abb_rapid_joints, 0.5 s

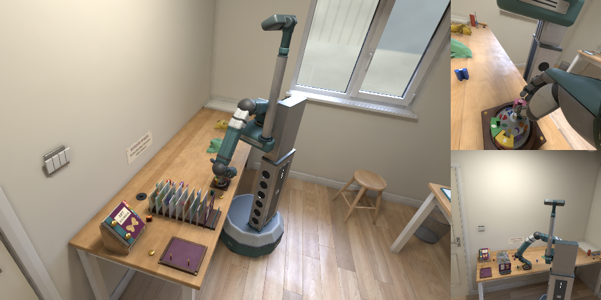R joints -99 65 81 81 -140, 32 393 48, 42 -21 -88, -37 -93 4, 22, tips 15 28 124, 21 64 125, 4 65 126. Torso joints 701. Base. Camera -641 1326 967, 51 -67 -53, -76 -65 9
MoveAbsJ [-99.0,65.2,80.9,81.3,-140.2], vmax, fine, tool0;
g_MoveTo 21.6;
Set_thumb [15.4,28.0,123.9];
Set_index [21.5,64.4,125.2];
Set_middle [4.1,64.8,125.8];
Set_torso [700.9];
Set_base [0.0,0.0,0.0];

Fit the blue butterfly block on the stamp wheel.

MoveAbsJ [-98.2,61.1,83.9,81.8,-136.1], vmax, fine, tool0;
g_MoveTo 23.6;
Set_thumb [15.4,25.7,123.9];
Set_index [21.5,67.9,125.3];
Set_middle [4.1,68.3,125.2];
